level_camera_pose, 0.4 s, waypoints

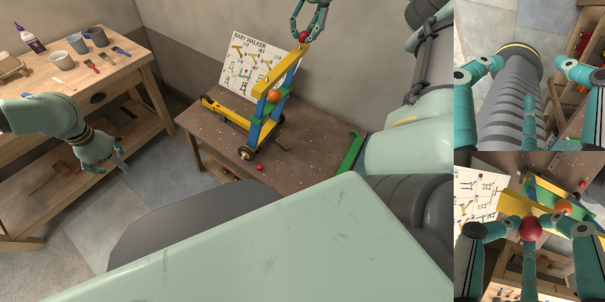R 246 274 594, 0 100 2, -68 1 -73, 27, tips 0 -20 146, 20 11 146, -19 11 146. L -359 498 248, 0 100 0, -4 0 100, 70, tips 0 43 147, 37 -21 146, -36 -21 147. Base. Camera 739, 0 86 51, 100 0 0
R562568398500600502432501427027t500500500i500500500m500500500 L410625312500600500496500600070t500500500i500500500m500500500 B500500500

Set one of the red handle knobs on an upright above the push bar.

R561570398500600502432501427012t500508496i490493495m508495497
